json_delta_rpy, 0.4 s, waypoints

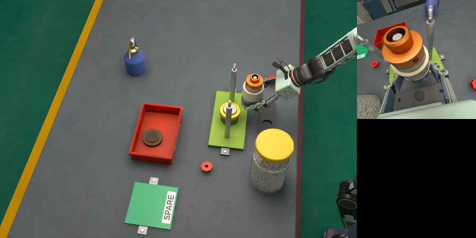R 552 -84 121, 69 10 -71, 14 -99 0, 74. Camera 444 967 1416, 21 -56 -80, -95 -30 -4

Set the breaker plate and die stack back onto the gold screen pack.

{"arm": {"position": {"x": 23.6, "y": 23.4, "z": 2.1}, "rotation": {"roll": 0.0, "pitch": -0.5, "yaw": 0.0}, "grip": 0.47}}
